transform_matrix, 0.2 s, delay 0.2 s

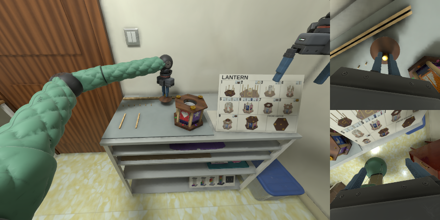R 561 -356 320, 0 0 -100, 0 -100 0, 110. L 828 123 85, 0 0 -100, -47 -88 0, 17. Base. Camera 148 12 448, 80 13 -59, 16 -99 0
right matrix: 1.000 -0.001 -0.003 0.561 -0.001 -1.000 -0.001 -0.356 -0.003 0.001 -1.000 0.320; gripper: 0.110
left matrix: 0.884 -0.468 -0.001 0.828 -0.468 -0.884 -0.001 0.123 -0.001 0.001 -1.000 0.085; gripper: 0.017
base: 0.000 0.000 0.000

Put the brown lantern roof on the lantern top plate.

right matrix: 1.000 -0.001 -0.003 0.561 -0.001 -1.000 0.000 -0.356 -0.003 0.000 -1.000 0.320
left matrix: 0.883 -0.469 -0.002 0.812 -0.469 -0.883 0.000 0.107 -0.001 0.001 -1.000 0.186; gripper: 0.012
